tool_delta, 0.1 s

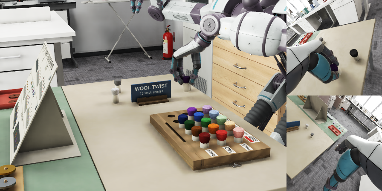R 19 210 2046, 0 100 0, -83 0 -55, 119, tips 21 -14 152, 30 130 154, 6 130 155. L 153 443 1597, -1 100 1, 89 1 -46, 17, tips 21 -37 153, 34 -74 155, 9 -75 155. Base. Camera 1366, -1 30 95, 100 4 0

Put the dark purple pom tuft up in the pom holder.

R500500500t500500500i500500500m500500500 L457513475500500500485t501492498i499504499m499503499
